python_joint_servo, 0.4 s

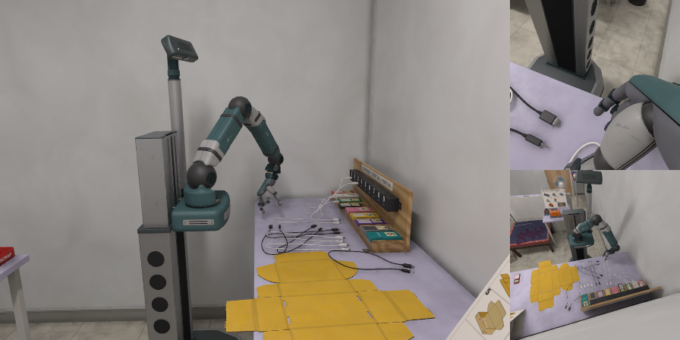R joints -52 37 104 62 -113, 332 285 74, 37 -42 -83, -90 5 -43, 49, tips 15 3 125, 15 90 126, 6 44 75. Torso joints 590. Base. Camera 285 -1303 580, -2 98 -20, 100 1 -3
arm.servo_j([-0.903, 0.645, 1.819, 1.086, -1.968])
arm.gripper.move(0.049)
arm.move_thumb(0.015, 0.003, 0.125)
arm.move_index(0.015, 0.090, 0.126)
arm.move_middle(0.006, 0.044, 0.075)
torso.move(0.590)
base.move(0.000, 0.000, 0.000)

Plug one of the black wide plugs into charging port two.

arm.servo_j([-0.925, 0.687, 1.859, 1.235, -2.395])
arm.move_index(0.016, 0.090, 0.126)
arm.move_middle(0.006, 0.044, 0.074)
